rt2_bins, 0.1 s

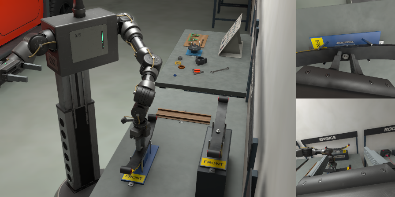R 435 -428 574, 75 66 -7, 66 -75 6, 110. L 565 -4 104, 0 0 -100, -32 95 0, 27. Camera 1709 -862 1169, -69 54 -49, 62 78 0

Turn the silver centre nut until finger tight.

0 128 128 128 128 128 128 0 128 128 128 128 128 128 229
